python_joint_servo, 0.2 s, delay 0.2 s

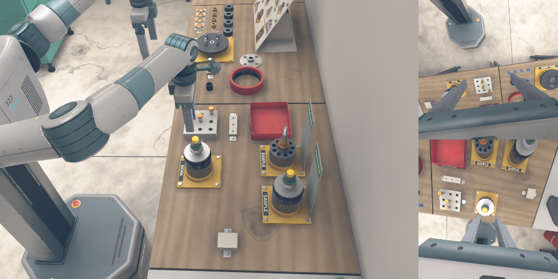R joints 115 15 -106 84 -65 84 -116, 634 -28 279, -1 0 -100, 0 -100 0, 40. L joints 111 52 -81 119 -66 105 -109, 476 265 337, 0 0 -100, 0 100 0, 128. Torso joints 728. Base. Camera 783 -798 1094, -8 65 -76, 100 5 -6
right.servo_j([2.006, 0.260, -1.856, 1.465, -1.132, 1.465, -2.020])
right.gripper.move(0.040)
left.servo_j([1.929, 0.910, -1.420, 2.080, -1.159, 1.832, -1.899])
left.gripper.move(0.128)
torso.move(0.728)
base.move(0.000, 0.000, 0.000)

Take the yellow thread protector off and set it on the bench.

right.servo_j([1.977, 0.228, -1.879, 1.458, -1.151, 1.416, -2.004])
left.servo_j([1.928, 0.910, -1.420, 2.082, -1.158, 1.830, -1.897])
